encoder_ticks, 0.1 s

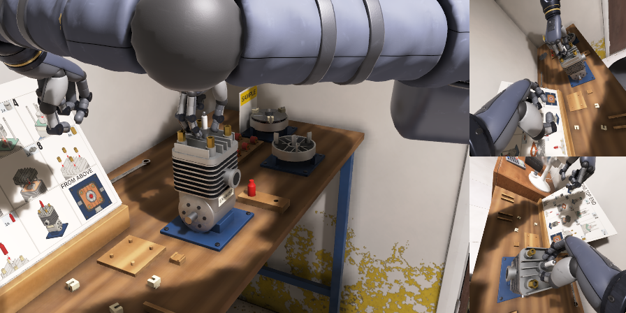R joints 110 31 -122 120 60 -39 62, 466 -26 1017, -1 -1 -100, 72 70 -1, 23, tips 15 28 124, 23 66 126, 7 66 125, -10 40 66, -22 39 59. L joints 98 43 -99 69 130 -73 -68, 599 210 1094, 0 0 -100, -2 100 0, 12, tips 17 -28 106, 17 -67 108, 7 -43 74, -10 -40 66, -22 -39 59. Torso joints 755. Base. Camera 176 841 1380, 24 -88 -42, -97 -25 -1
3301,2401,661,3410,2727,1600,2748,23,15,28,124,23,66,126,7,66,125,-10,40,66,-22,39,59,3160,2534,927,2836,3532,1218,1273,12,17,-28,106,17,-67,108,7,-43,74,-10,-40,66,-22,-39,59,755,0,0,2048

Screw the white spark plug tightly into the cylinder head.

3364,2382,575,3363,2937,1774,2439,23,15,28,124,23,66,126,7,66,125,-10,40,65,-21,39,59,3162,2534,927,2836,3532,1217,1274,13,17,-28,106,17,-67,107,7,-43,74,-10,-40,66,-21,-39,59,753,0,0,2048
